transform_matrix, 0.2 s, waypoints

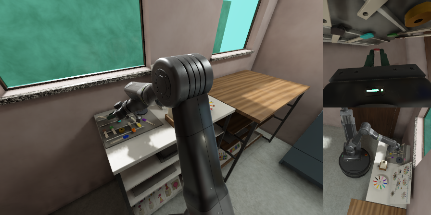R 130 655 56, -46 71 -53, -84 -54 0, 17. Base. Head 42 34. Camera -104 62 496, 62 56 -55, 67 -74 0
matrix: 0.290 -0.839 -0.460 0.130 -0.444 -0.544 0.712 0.655 -0.848 -0.002 -0.531 0.056; gripper: 0.017
base: 0.000 0.000 0.000
head: 0.735 0.586

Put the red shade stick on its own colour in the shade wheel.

matrix: 0.267 -0.866 -0.422 0.154 -0.460 -0.499 0.734 0.634 -0.847 -0.002 -0.532 0.101; gripper: 0.000
